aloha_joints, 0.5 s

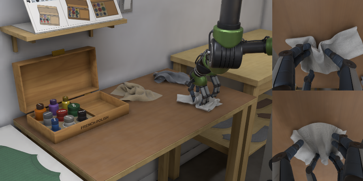R joints -16 -13 91 -3 -39 -166, 405 -114 857, -5 10 -99, -99 -10 4, 76, tips 0 -47 145, 12 46 147, -12 46 147. L joints -44 -6 81 -29 -45 -123, 376 -29 842, -3 -10 -99, 100 -8 -3, 38, tips 0 28 146, 12 -27 146, -12 -27 147. Torso joints 826. Base. Camera -589 1169 1527, 71 -59 -39, -64 -77 1
[-0.764, -0.098, 1.409, -0.500, -0.777, -2.152, 0.30, 0.000, 0.028, 0.146, 0.012, -0.027, 0.146, -0.012, -0.027, 0.147, -0.284, -0.235, 1.581, -0.048, -0.676, -2.892, 0.60, 0.000, -0.047, 0.145, 0.012, 0.046, 0.147, -0.012, 0.046, 0.147, 0.826, 0.000, 0.000, 0.000]

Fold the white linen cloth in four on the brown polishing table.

[-0.759, -0.117, 1.475, -0.475, -0.817, -2.188, 0.39, 0.000, 0.034, 0.146, 0.012, -0.033, 0.146, -0.012, -0.033, 0.147, -0.293, -0.277, 1.669, -0.138, -0.724, -2.750, 0.49, 0.000, -0.036, 0.145, 0.012, 0.038, 0.147, -0.012, 0.038, 0.147, 0.826, 0.000, 0.000, 0.000]
